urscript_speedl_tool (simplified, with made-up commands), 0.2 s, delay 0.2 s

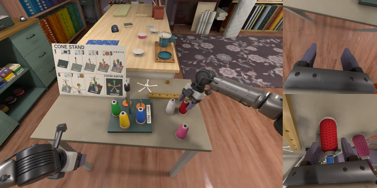R 238 530 425, -37 91 -18, 44 0 -90, 56. L -256 507 141, 1 95 32, 100 1 -7, 66. Base. Head -20 47. Camera 606, 0 73 68, 100 0 0

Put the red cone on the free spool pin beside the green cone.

right: speedl(in_tool([0.003, 0.001, 0.001, -0.01, 0.00, -0.02]), a=5)
right: rq_move(159)
left: speedl(in_tool([0.000, 0.000, 0.000, 0.00, 0.00, 0.00]), a=5)
left: rq_move(75)
set_base([0.000, 0.000, 0.00])
set_head([0.00, 0.00])
